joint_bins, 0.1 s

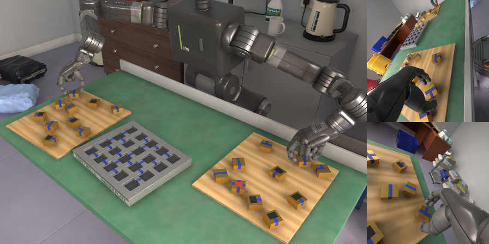R joints 108 54 -105 116 55 -88 103, 517 -280 38, 0 0 -100, 78 -63 0, 48, tips 15 16 124, 24 79 125, 6 78 125, -10 40 66, -22 39 60. L joints -40 59 72 89 106 -96 -70, 248 597 38, 0 0 -100, -69 72 -1, 49, tips 15 -15 124, 24 -79 125, 6 -78 125, -10 -40 66, -21 -39 59. Torso joints 182. Base. Camera 1071 874 704, -59 -57 -57, -69 72 0

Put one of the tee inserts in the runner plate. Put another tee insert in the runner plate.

128 128 126 128 128 129 129 128 128 128 128 128 128 128 128 128 128 128 128 128 128 128 128 128 127 127 128 128 128 127 129 128 128 128 128 128 128 128 128 128 128 128 128 128 128 128 128 128 128 128
